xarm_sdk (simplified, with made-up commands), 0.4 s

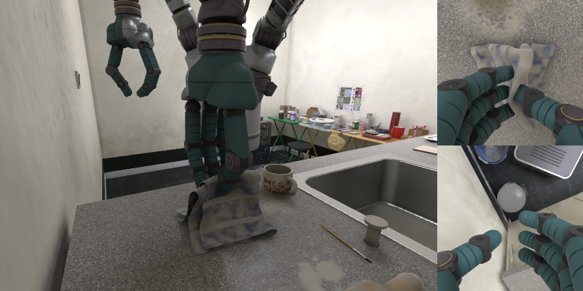R 552 -198 253, 1 0 -100, -35 94 0, 28, tips 0 -29 232, 37 27 234, 0 27 234, -37 27 234. L 861 229 96, 1 -1 -100, 70 71 0, 1, tips 0 18 232, 37 -5 233, 0 -11 235, -37 0 233. Camera 1263 363 288, -91 -31 -28, -32 95 0
right.set_servo_cartesian([551.7, -197.9, 252.7, -179.9, 0.4, -159.8])
right.set_gripper_position(118)
right.move_thumb(0.0, -29.5, 232.0)
right.move_index(36.8, 27.0, 234.5)
right.move_middle(0.0, 26.8, 234.4)
right.move_ring(-36.8, 27.1, 234.4)
left.set_servo_cartesian([861.0, 229.1, 96.4, 179.9, 0.6, 135.6])
left.set_gripper_position(3)
left.move_thumb(0.0, 18.2, 231.6)
left.move_index(36.8, -5.1, 233.1)
left.move_middle(0.0, -10.9, 235.2)
left.move_ring(-36.8, -0.4, 232.7)

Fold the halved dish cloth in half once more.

right.set_servo_cartesian([551.8, -198.2, 252.6, -179.9, 0.4, -159.8])
right.set_gripper_position(117)
right.move_thumb(0.0, -29.6, 232.0)
right.move_index(36.9, 27.1, 234.4)
right.move_middle(0.0, 27.7, 234.6)
right.move_ring(-36.9, 26.9, 235.1)
left.set_servo_cartesian([876.7, 243.9, 152.0, 179.9, 0.5, 135.6])
left.set_gripper_position(2)
left.move_thumb(0.0, 10.7, 228.7)
left.move_index(36.9, -4.9, 233.1)
left.move_middle(0.0, -4.2, 232.8)
left.move_ring(-36.9, 0.2, 232.4)
